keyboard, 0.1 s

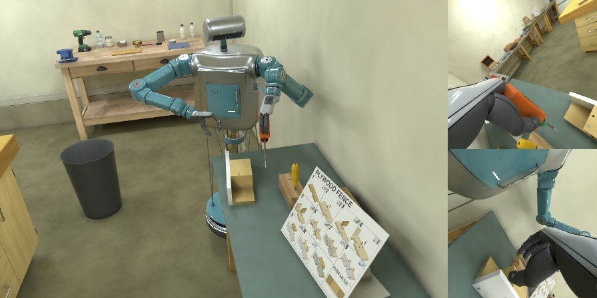R -119 872 1821, 40 82 -42, 90 -43 3, 40, tips 15 20 125, 21 74 125, 4 75 125. L 117 715 1480, -4 100 -2, 30 3 95, 34, tips 27 -22 124, 19 -72 125, 4 -69 124. Base. Camera 1055, -4 47 88, 100 8 0

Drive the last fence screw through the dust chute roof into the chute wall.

L> a14 f3 w5 e6 x15
